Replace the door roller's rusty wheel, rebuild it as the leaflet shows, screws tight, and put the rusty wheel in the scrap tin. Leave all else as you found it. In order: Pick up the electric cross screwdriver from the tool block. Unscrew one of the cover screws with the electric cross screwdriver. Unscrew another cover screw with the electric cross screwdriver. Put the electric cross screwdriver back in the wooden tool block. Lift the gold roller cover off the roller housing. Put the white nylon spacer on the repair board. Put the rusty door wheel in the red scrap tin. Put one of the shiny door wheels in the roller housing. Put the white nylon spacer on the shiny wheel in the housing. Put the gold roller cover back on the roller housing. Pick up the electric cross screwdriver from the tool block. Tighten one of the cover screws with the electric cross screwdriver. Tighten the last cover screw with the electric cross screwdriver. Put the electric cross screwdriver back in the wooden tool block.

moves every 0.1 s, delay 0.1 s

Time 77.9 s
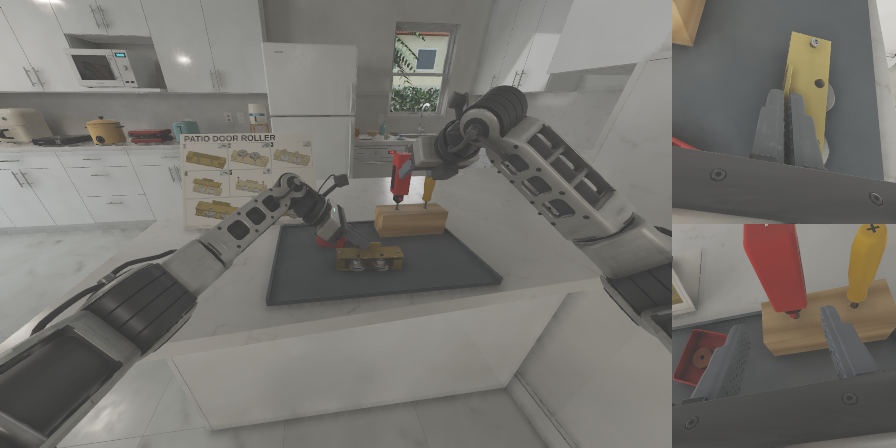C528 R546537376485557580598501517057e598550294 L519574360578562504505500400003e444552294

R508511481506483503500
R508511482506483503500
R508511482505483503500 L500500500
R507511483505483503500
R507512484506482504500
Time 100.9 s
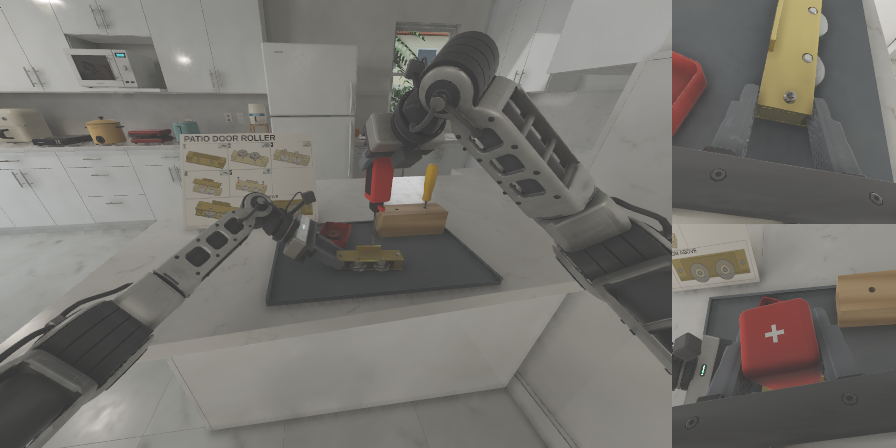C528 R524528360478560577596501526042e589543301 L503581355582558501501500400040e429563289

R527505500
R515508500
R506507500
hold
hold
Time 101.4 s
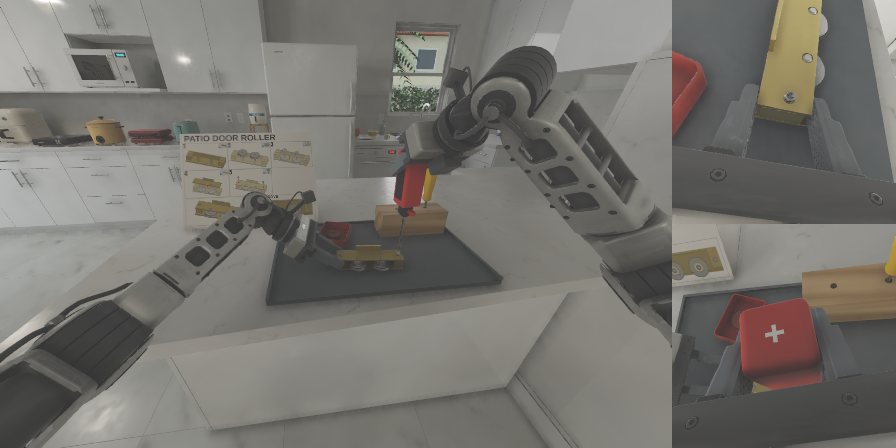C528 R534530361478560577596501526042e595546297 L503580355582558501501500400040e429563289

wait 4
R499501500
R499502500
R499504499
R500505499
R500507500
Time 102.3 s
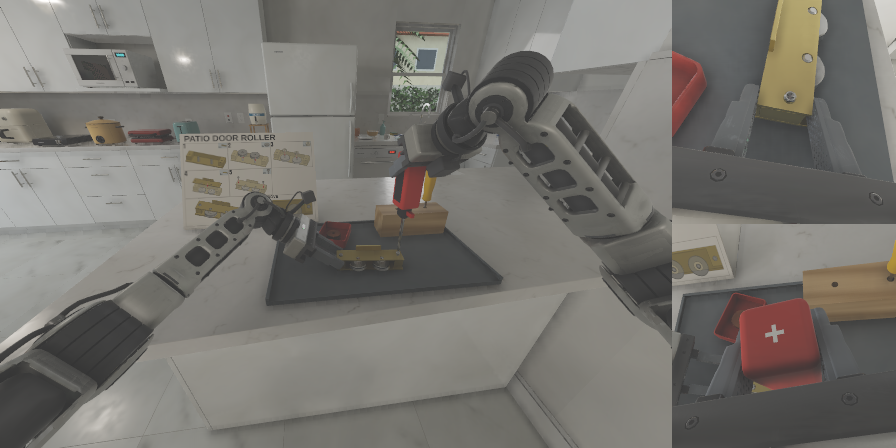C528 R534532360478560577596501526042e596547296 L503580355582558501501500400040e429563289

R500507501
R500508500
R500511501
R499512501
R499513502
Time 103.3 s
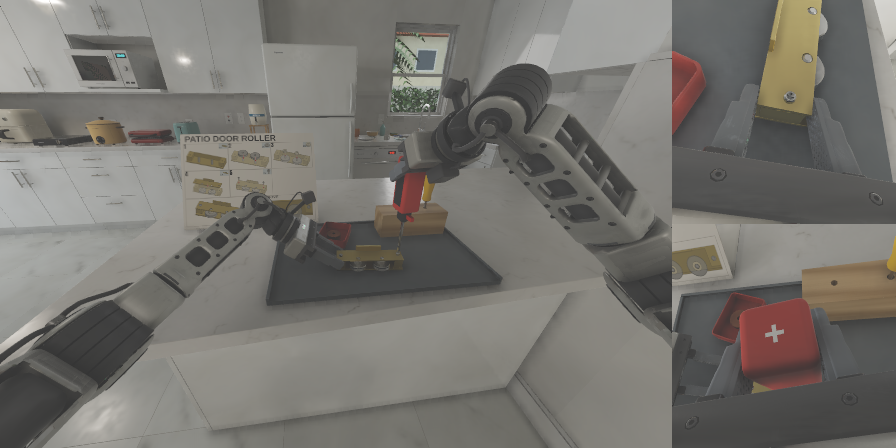C528 R533529365479558579597501525042e595544300 L502577360582558501501500400040e428560295

R499513502
hold
R499513503
R499514503
hold
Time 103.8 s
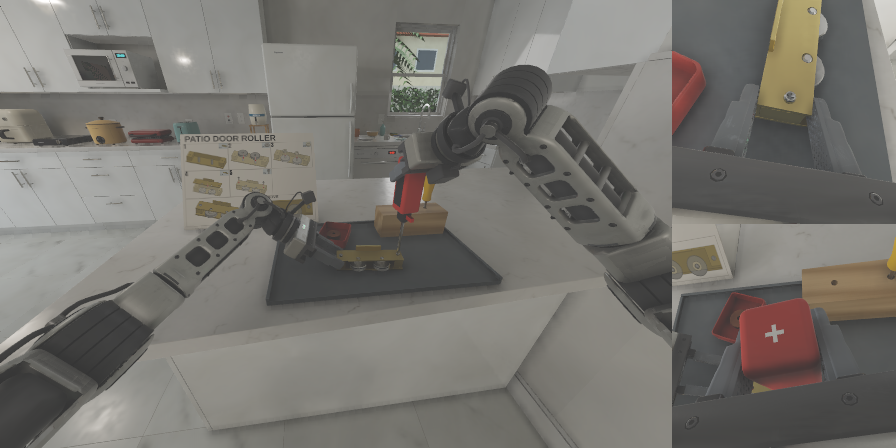C528 R533530365479558579597500525042e595545300 L502577360582558501501500400040e428560295

hold
hold
hold
R499514502
hold
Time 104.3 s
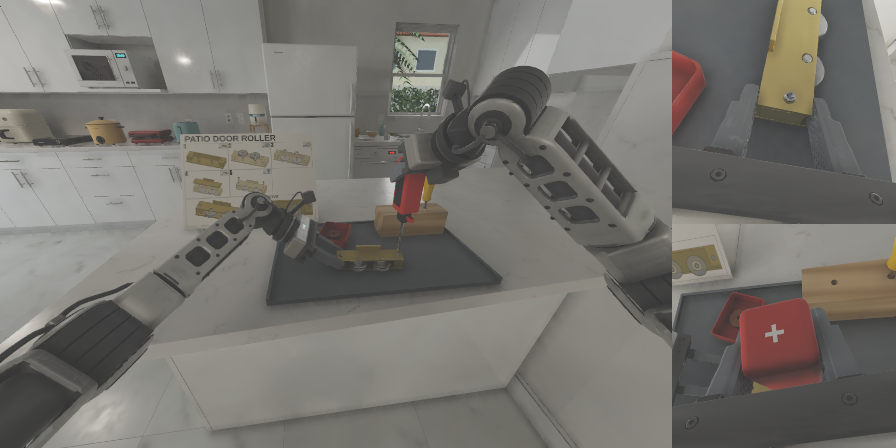C528 R533530365479558579597500525042e595545300 L502577360582558501501500400040e428560295

hold
hold
hold
hold
R499513503
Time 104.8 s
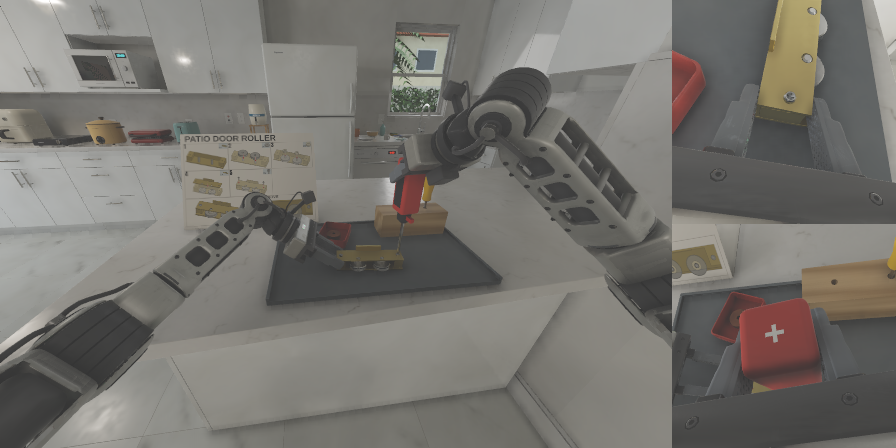C528 R533530365479558579597500525042e595545300 L502577360582558501501500400040e428560295

hold
hold
hold
hold
hold
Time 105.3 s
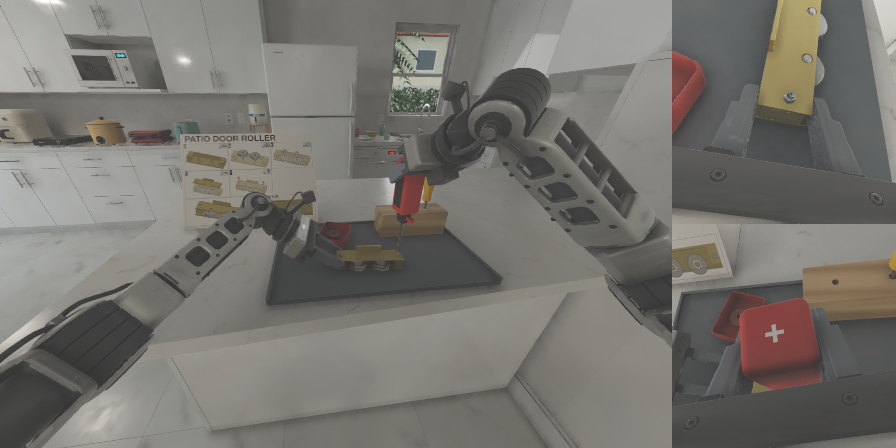C528 R533530365479558579597500526042e595545300 L502577360582558500500500400040e428559295

hold
hold
hold
hold
hold
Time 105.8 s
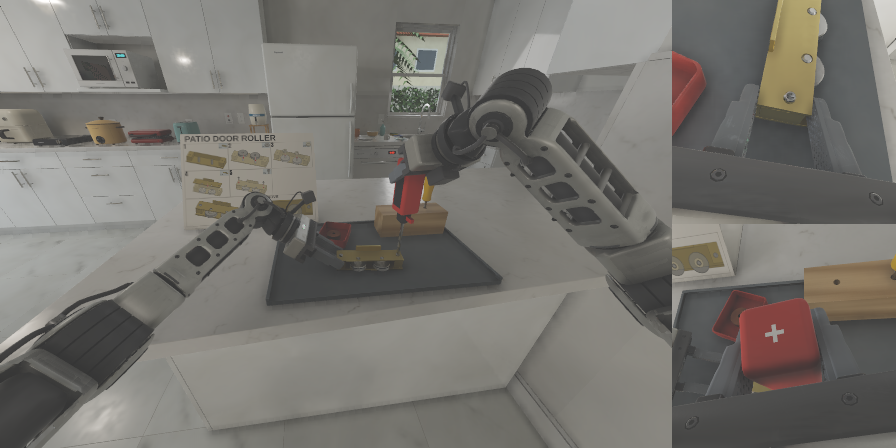C528 R534534361477558578596500528042e597548296 L503580355582558501501500400040e430563290

hold
R500506502
R499501501
R499500501498498500500
R499498500499495500500
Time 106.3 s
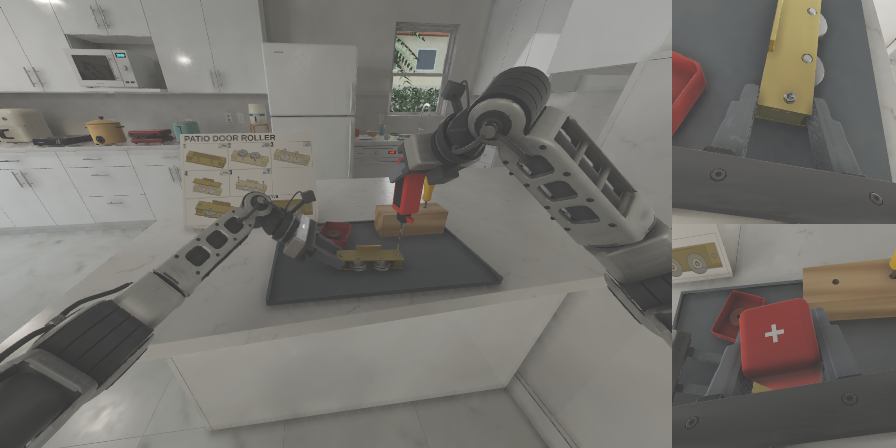C528 R534534361478559578596500527042e596548296 L503580355582558501501500400040e430563289

R499492499
R499485499
R497482501500502500500
R493484505500505500500 L500500500500499500512
R482487511
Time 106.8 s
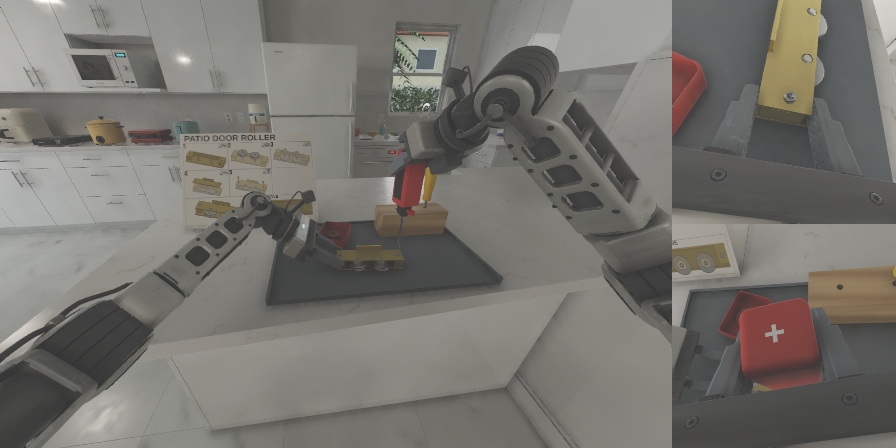C528 R533529361475560577595501530042e595545297 L503580355582557501501500400040e429563289

R473489515500502500500 L500499500
R474492514 L500489500
R481495510 L499477500500501500500
R491498505 L497475499
L497478498500499499485
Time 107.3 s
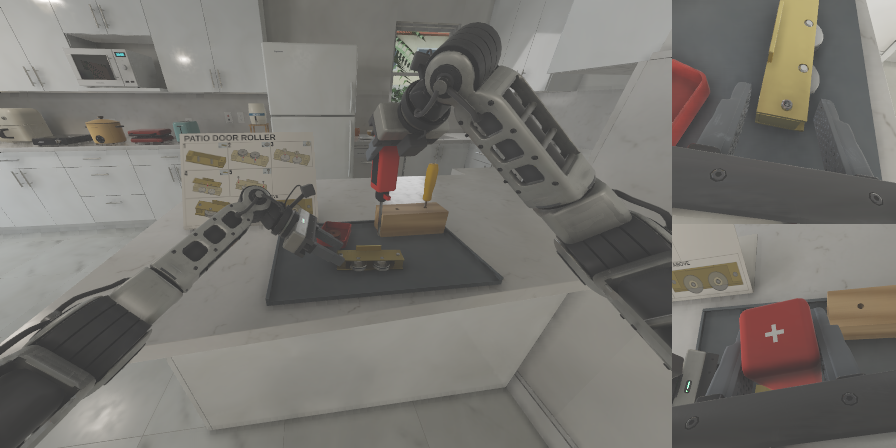C528 R522524368479560577597501526042e582540304 L503574355582557501501500400052e429559290

L505472495501495496500e494502498
R500499499 L515463491501492493482
L520458489501490491500
L522456488501490491486
L524455488501490490500
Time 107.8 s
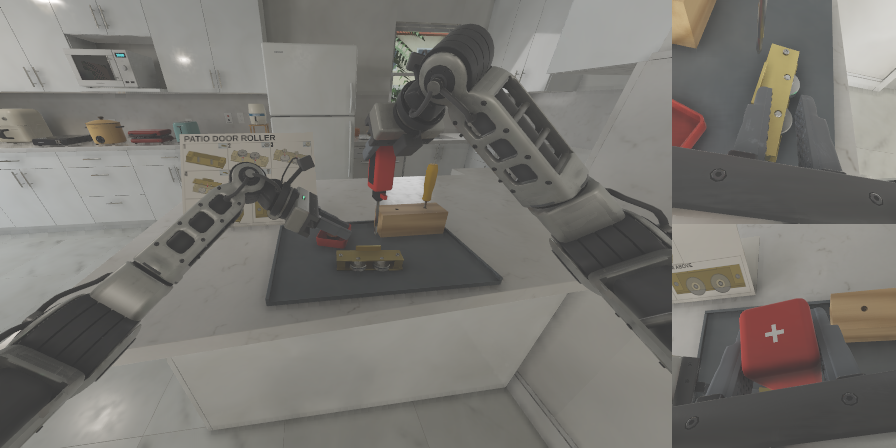C528 R521524368479560577597501526042e582540304 L507558351586550511512501401021e426560289

L525458491501490491495
L529476498501493493500
L533494506501496496500
L528505509
L519506507
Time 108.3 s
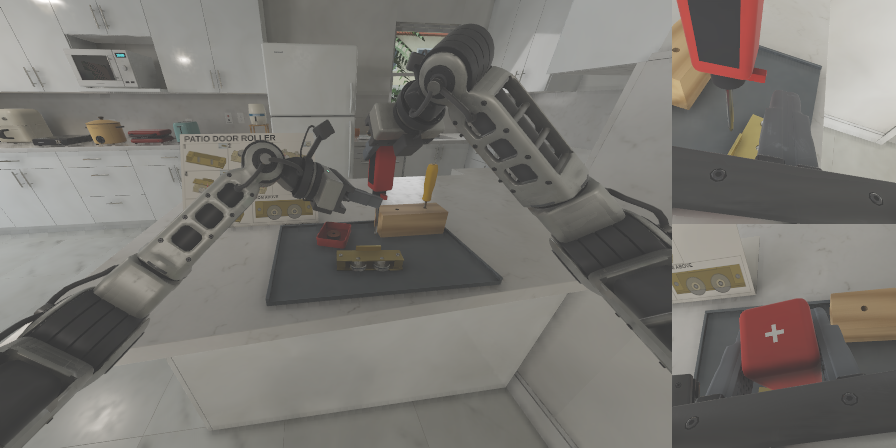C528 R521524368479560577597501526042e582540304 L524542350589538525526500404000e432558292

L509504504
hold
hold
hold
L498500503
L497500507
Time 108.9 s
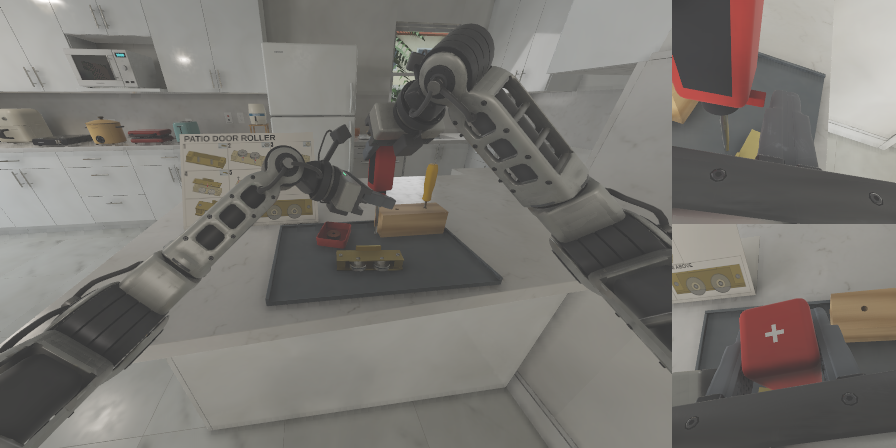C528 R521524368479560577596501526042e582540304 L528544351589537525527500404000e435558292

L498500508
L498500507
L498500506
L499499501
L498499494
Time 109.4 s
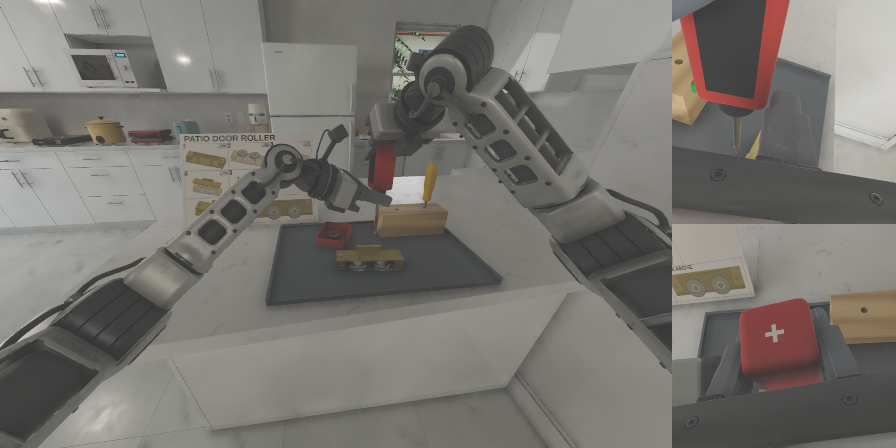C528 R521524368479559578597501526042e582540304 L527544354589537524526500403000e436557292

L494497487500499500510
L479493483499499500507
R501498500 L464491483499499502515
R505495504 L453500488498497505500e466504490
R512491511 L450512492497495508526
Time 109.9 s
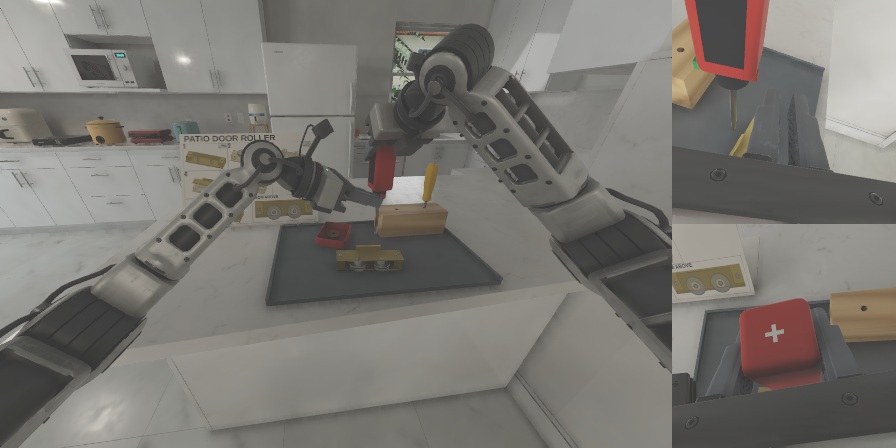C528 R522524368479560577596501526042e582539304 L515541347588540526528500404025e422559289

R520490522501502500500 L449520495496495509500
R525490532501505500500 L449522497496494510522
R527494540500508500500 L450521497496494510500
R526499544500509500500 L454520497496495510509
R525501544501509500500 L464516498497496508500
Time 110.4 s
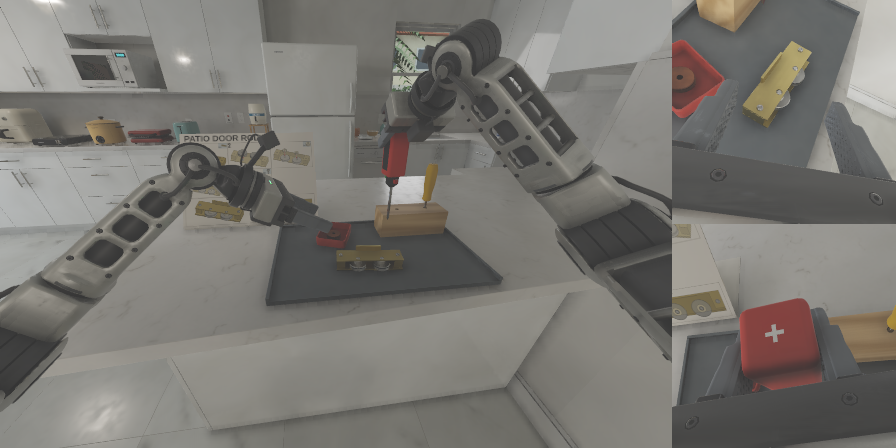C528 R534520384485560579598501518042e581535305 L488551345577556532539499408079e405559280

R523502540501509500500 L476511499498497505500
R518500531500507500500 L488505499
R511500521500504500500
R505499510501502500500 L500500499500500501500
hold
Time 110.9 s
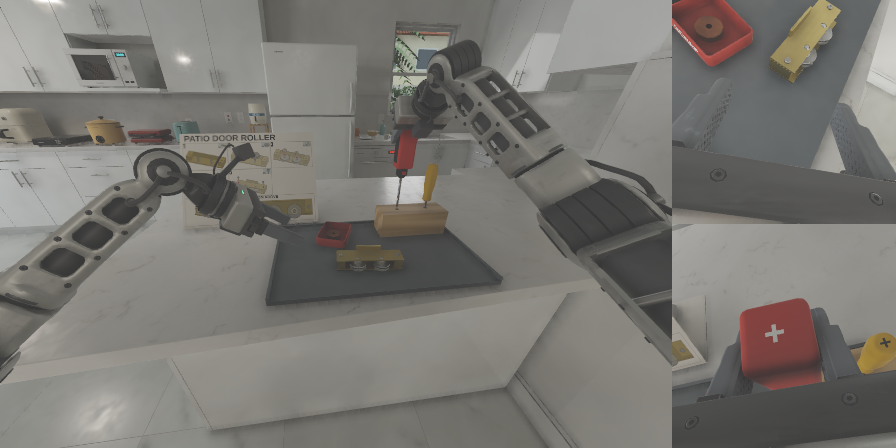C528 R544521401495560580600501506042e575531306 L479555345572561533543500409080e401559278

L501499500500500500500
hold
hold
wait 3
R500501499
R500503499
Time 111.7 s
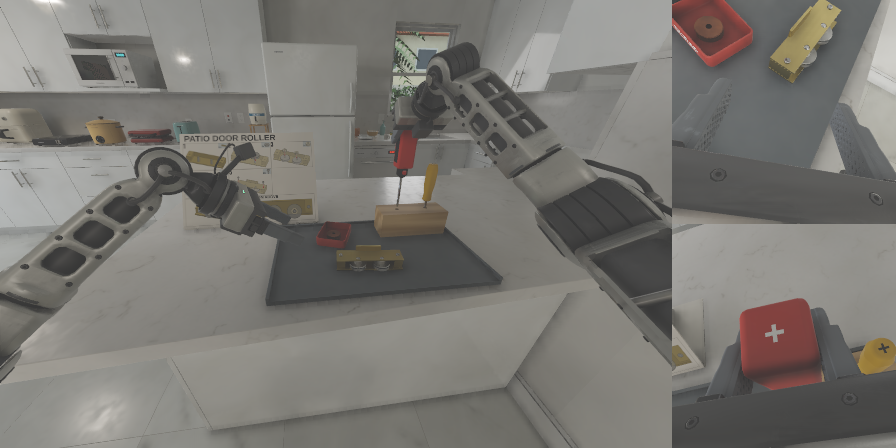C528 R543521401495559580600501506042e575531306 L479555345571561533543500410080e402559278

R500506499
R500510500
R500515500
R500519500
R500523499499500500500
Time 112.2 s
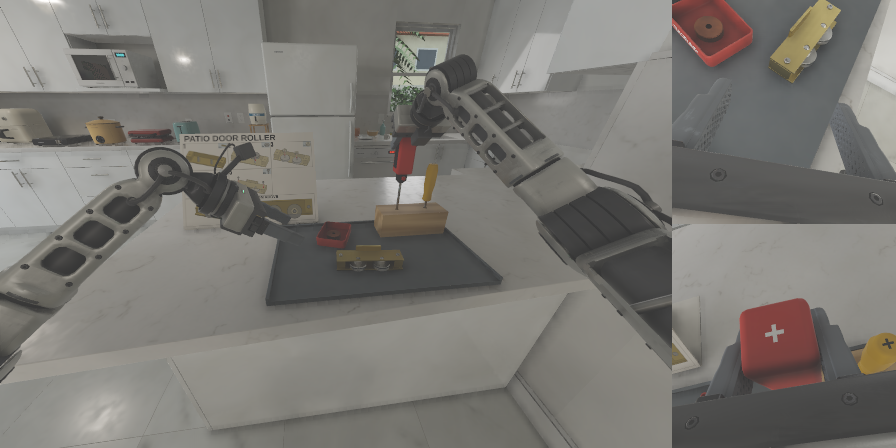C528 R544526401495559581600501506042e577535306 L479555345571561533543500410080e402559278

R499522499
R500522499
R500518499
R500510499
R500503499499500500518
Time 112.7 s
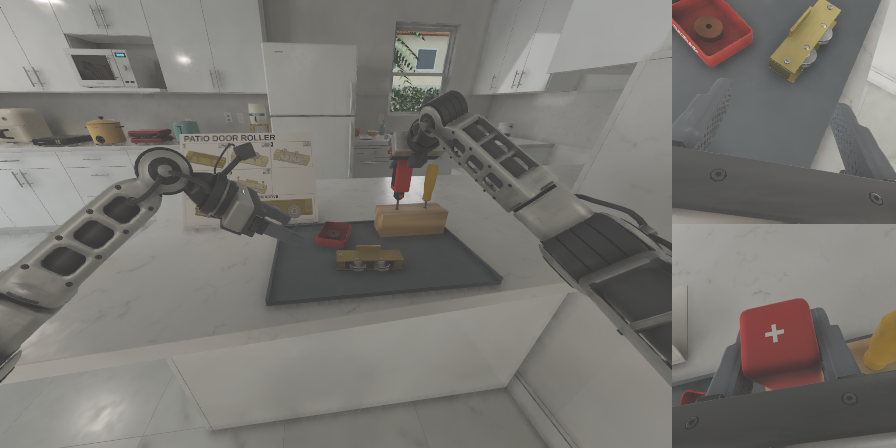C528 R544538401495559581600500506042e580542305 L479555345571562533543500410080e402559278

hold
R500500499
hold
hold
hold
